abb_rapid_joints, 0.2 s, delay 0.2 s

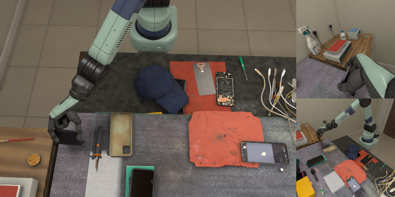R joints -4 30 -34 107 9 -6 71, 604 -262 132, 71 10 -70, 14 -99 0, 36, tips 15 10 124, 17 77 125, 6 45 63, -10 43 56, -22 42 51. Camera 869 3 975, -44 -1 -90, -3 100 0
MoveAbsJ [-4.1,29.7,-33.7,106.5,9.2,-6.0,70.5], vmax, fine, tool0;
g_MoveTo 35.9;
Set_thumb [15.2,9.8,124.4];
Set_index [16.8,76.6,124.7];
Set_middle [6.3,44.7,63.2];
Set_ring [-9.9,42.6,55.8];
Set_little [-21.9,41.8,50.8];

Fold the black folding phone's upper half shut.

MoveAbsJ [9.7,31.4,-19.2,114.3,3.4,-32.5,81.7], vmax, fine, tool0;
g_MoveTo 21.5;
Set_thumb [16.1,23.2,123.3];
Set_index [15.8,70.1,124.7];
Set_middle [6.1,44.8,63.0];
Set_ring [-9.9,42.7,55.8];
Set_little [-21.5,41.9,50.7];
